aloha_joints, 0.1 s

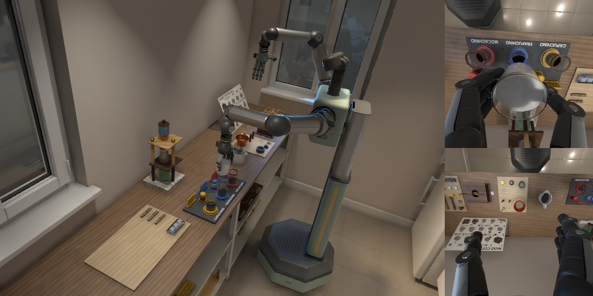R joints 156 12 -141 80 -83 66 40, 525 -193 562, 0 0 -100, 0 100 0, 126, tips 0 -75 145, 23 74 147, 0 74 147, -23 74 147. L joints 119 61 -125 97 -80 12 26, 509 431 232, -1 1 -100, 12 99 0, 65, tips 0 43 145, 23 -32 146, 0 -40 147, -23 -32 146. Torso joints 795. Base. Camera 80 1793 1198, 27 -81 -52, -93 -36 9
[2.081, 1.067, -2.181, 1.694, -1.399, 0.216, 0.451, 0.51, 0.000, 0.043, 0.145, 0.023, -0.032, 0.146, 0.000, -0.040, 0.147, -0.023, -0.032, 0.146, 2.716, 0.212, -2.467, 1.397, -1.457, 1.147, 0.705, 1.00, 0.000, -0.075, 0.145, 0.023, 0.074, 0.147, 0.000, 0.074, 0.147, -0.023, 0.074, 0.147, 0.795, 0.000, 0.000, 0.000]

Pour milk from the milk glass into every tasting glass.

[2.055, 1.044, -2.146, 1.797, -1.336, 0.174, 0.497, 0.40, 0.000, 0.022, 0.141, 0.023, -0.021, 0.144, 0.000, -0.026, 0.145, -0.023, -0.023, 0.145, 2.715, 0.213, -2.465, 1.399, -1.456, 1.145, 0.708, 1.00, 0.000, -0.075, 0.145, 0.023, 0.074, 0.147, 0.000, 0.074, 0.147, -0.023, 0.074, 0.147, 0.795, 0.000, 0.000, 0.000]
